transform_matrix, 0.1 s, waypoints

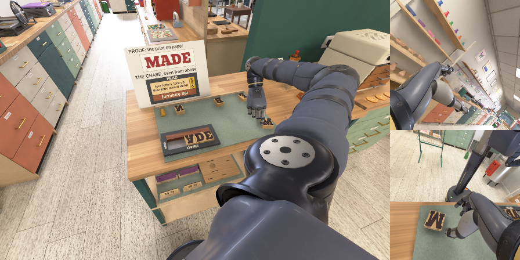R 217 -651 71, -24 -17 -96, -51 86 -2, 41, tips 15 8 124, 15 85 125, 6 43 74, -10 40 66, -21 39 59. L 532 252 321, 90 -41 13, -35 -88 -33, 96, tips 15 12 123, 21 -106 124, 4 -106 125, -13 -107 122, -28 -104 102. Base. Head -49 47. Camera 102 -61 541, 45 -52 -73, -76 -65 0
right matrix: -0.827 -0.510 -0.238 0.217 -0.482 0.860 -0.166 -0.651 0.290 -0.022 -0.957 0.071; gripper: 0.041; thumb: 0.015 0.008 0.124; index: 0.015 0.085 0.125; middle: 0.006 0.043 0.074; ring: -0.010 0.040 0.066; little: -0.021 0.039 0.059
left matrix: -0.251 -0.350 0.903 0.532 -0.251 -0.877 -0.410 0.252 0.935 -0.329 0.133 0.321; gripper: 0.096; thumb: 0.015 0.012 0.123; index: 0.021 -0.106 0.124; middle: 0.004 -0.106 0.125; ring: -0.013 -0.107 0.122; little: -0.028 -0.104 0.102
base: 0.000 0.000 0.000
head: -0.858 0.819

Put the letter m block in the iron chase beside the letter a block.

right matrix: -0.759 -0.598 -0.257 0.210 -0.562 0.802 -0.204 -0.663 0.328 -0.011 -0.945 0.070; ring: -0.009 0.040 0.065; little: -0.021 0.039 0.060
left matrix: -0.252 -0.350 0.902 0.532 -0.251 -0.877 -0.410 0.252 0.935 -0.329 0.133 0.320
head: -0.855 0.819
